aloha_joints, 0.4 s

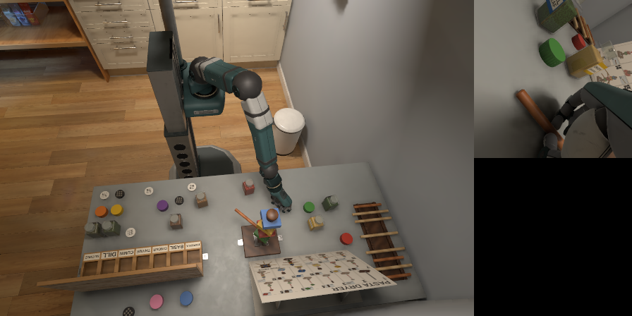R joints 62 57 98 -13 -22, 346 -527 -3, -18 -15 -97, 72 -69 -3, 0, tips 18 36 105, 19 58 106, 6 44 69. Torso joints 696. Base. Camera 74 -894 1115, 9 50 -86, 99 -12 3
[1.074, 0.996, 1.716, -0.225, -0.391, 0.00, 0.018, 0.036, 0.105, 0.019, 0.058, 0.106, 0.006, 0.044, 0.069, 0.696, 0.000, 0.000, 0.000]

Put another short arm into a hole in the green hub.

[1.074, 0.958, 1.736, -0.202, -0.393, 0.01, 0.018, 0.039, 0.104, 0.019, 0.053, 0.105, 0.006, 0.044, 0.064, 0.696, 0.000, 0.000, 0.000]
